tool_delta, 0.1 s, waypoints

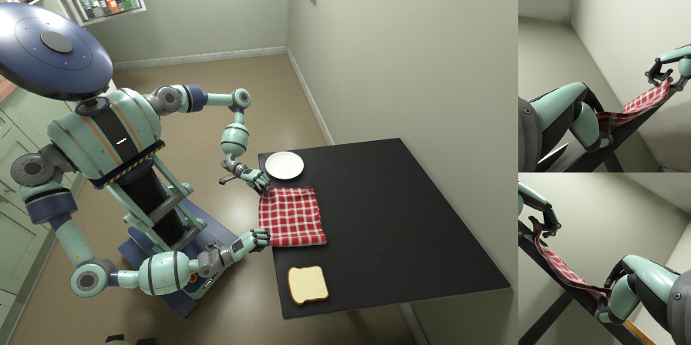R -9 806 395, 81 55 21, 48 -82 30, 10, tips 18 27 107, 18 60 108, 6 44 74, -10 40 66. L -8 806 599, 64 55 -53, -45 83 32, 3, tips 17 -32 106, 18 -56 108, 6 -43 74, -10 -40 66. Camera 826, -4 75 66, 100 5 0

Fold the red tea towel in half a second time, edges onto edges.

R499498499500500500494t500504500i500495500m500500501r500500500 L500503500499500500497t500496500i501505500m500500500r500500500
